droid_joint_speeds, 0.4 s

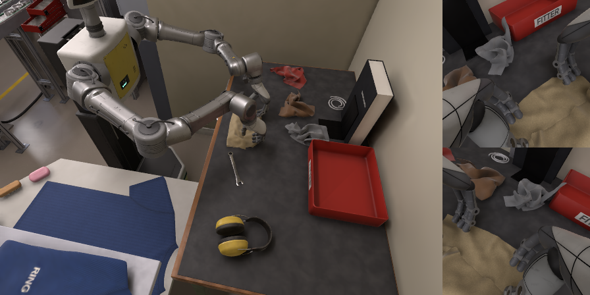R joints 77 47 -73 89 81 -66 55, 728 -121 969, -35 17 -92, 93 16 -33, 31, tips 15 27 134, 25 74 135, 7 74 136, -11 75 132. L joints 69 31 -55 85 64 -81 61, 725 23 969, -33 -19 -92, -94 11 32, 32, tips 15 -27 134, 25 -75 136, 6 -75 135, -12 -75 132. Torso joints 720. Base. Camera 775 -879 1820, -14 61 -78, 98 22 -1

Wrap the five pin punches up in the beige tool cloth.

[0.03, 0.06, -0.08, 0.15, -0.32, 0.20, 0.20, 0.70, 0.000, 0.000, 0.000, 0.000, 0.000, 0.000, 0.000, 0.000, 0.000, 0.000, 0.000, 0.000, -0.01, 0.06, -0.04, 0.13, -0.27, 0.13, 0.08, 0.69, 0.000, 0.000, 0.000, 0.000, 0.000, 0.000, 0.000, 0.000, 0.000, 0.000, 0.000, 0.000, -0.006, 0.000, 0.000, 0.000]
